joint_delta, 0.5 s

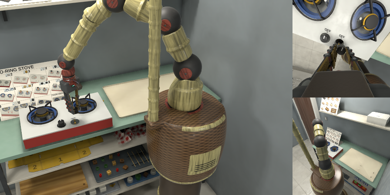R joints -53 26 34 85 -1 36 28, 381 471 173, 0 -2 -100, 43 -90 1, 31. Torso joints 408. Base. Camera -943 639 1079, 76 -34 -55, -40 -92 1

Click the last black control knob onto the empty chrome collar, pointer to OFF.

R492529504480507482503491 B500500500
